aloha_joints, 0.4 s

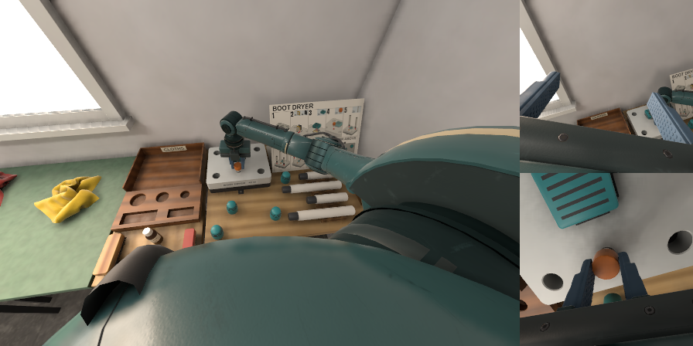R joints 51 26 -54 67 51 -89 -119, 554 -216 883, 3 0 -100, -51 -86 -1, 31. L joints 69 39 -12 133 -115 88 9, 424 144 1418, 80 -57 -18, -59 -71 -38, 110. Torso joints 496. Base. Head -32 50. Camera 95 -40 1419, 54 -33 -77, -52 -85 0
[1.200, 0.675, -0.209, 2.325, -2.006, 1.529, 0.164, 1.00, 0.895, 0.456, -0.936, 1.176, 0.897, -1.551, -2.081, 0.28, 0.496, 0.000, 0.000, 0.000, -0.552, 0.880]

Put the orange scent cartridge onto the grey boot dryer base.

[1.200, 0.675, -0.209, 2.324, -2.006, 1.529, 0.164, 1.00, 0.886, 0.447, -0.941, 1.151, 0.889, -1.526, -2.091, 0.24, 0.496, 0.000, 0.000, -0.001, -0.552, 0.880]
